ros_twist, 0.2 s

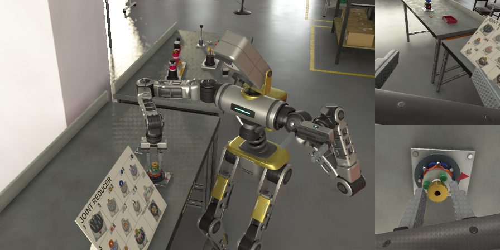R 385 -253 901, 0 0 -100, -65 76 0, 35. L 342 357 1210, 95 -11 -29, -14 -98 -10, 110. Base. Camera 1437 781 1951, -67 -54 -50, -64 77 2

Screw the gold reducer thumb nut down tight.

right_twist: {linear: {x: -0.002, y: -0.001, z: -0.001}, angular: {x: 0.00, y: 0.00, z: 0.11}}
right_gripper: {position: 0.035}
left_twist: {linear: {x: 0.000, y: 0.000, z: 0.000}, angular: {x: 0.00, y: 0.00, z: 0.00}}
left_gripper: {position: 0.110}
cmd_vel: {linear: {x: 0.000, y: 0.000}, angular: {z: 0.00}}
